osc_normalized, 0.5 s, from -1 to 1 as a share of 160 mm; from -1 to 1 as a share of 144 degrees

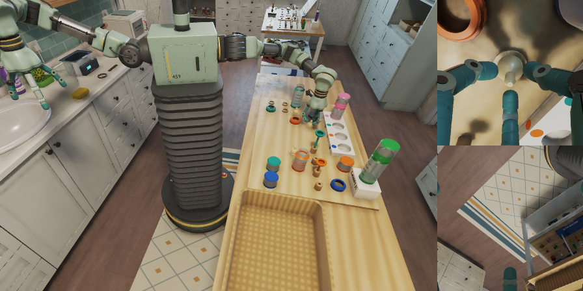R 321 -468 393, 0 0 -100, 0 100 0, 142, tips 0 -82 147, 71 41 147, -71 41 147. L 138 624 54, 0 0 -100, -63 77 0, 30, tips 0 24 146, 20 -11 145, -20 -11 145. Base. Camera 1047 31 780, -73 8 -68, 12 99 0

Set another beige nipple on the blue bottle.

[0.000, 0.000, 0.000, 0.000, 0.000, 0.000, -1.00, 0.000, 0.000, 0.000, 0.000, 0.000, 0.000, 0.000, 0.000, 0.000, 0.000, 0.000, 0.000, 0.000, 0.000, 0.000, 0.89, 0.000, -0.053, 0.004, -0.050, 0.026, 0.005, 0.050, 0.025, 0.005, 0.000, 0.000, 0.000]
